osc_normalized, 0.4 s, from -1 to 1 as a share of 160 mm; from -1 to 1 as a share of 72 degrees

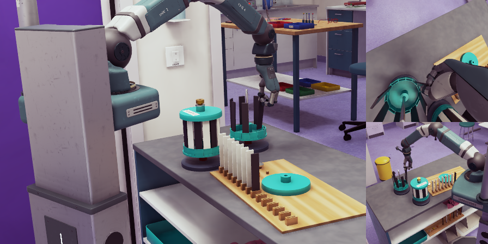R 693 -39 190, 11 59 -80, -15 -78 -60, 0, tips 17 46 121, 21 55 98, 4 58 104. Base. Camera -900 -1119 628, 71 65 -25, 66 -75 -6

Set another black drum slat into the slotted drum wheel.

[0.025, 0.049, 0.001, 0.000, 0.000, 0.010, 1.00, 0.000, 0.000, 0.000, 0.000, 0.000, 0.000, 0.000, 0.000, 0.000, 0.000, 0.000, 0.000]
